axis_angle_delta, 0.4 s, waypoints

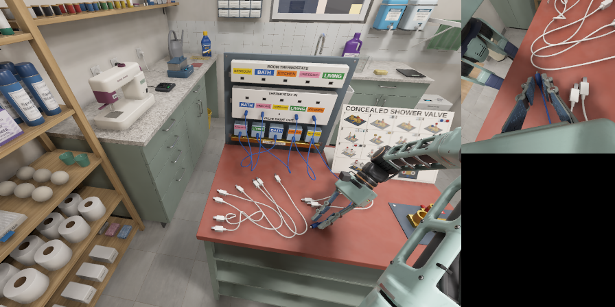R 416 -96 30, -35 54 -77, 85 53 -1, 20. Base. Camera 4 149 636, 76 13 -64, 17 -99 0

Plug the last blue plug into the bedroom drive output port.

position: 0.0 0.2 -0.7; rotation: -0.78 -0.53 -0.34 0.1
base: 0.0 0.0 0.0
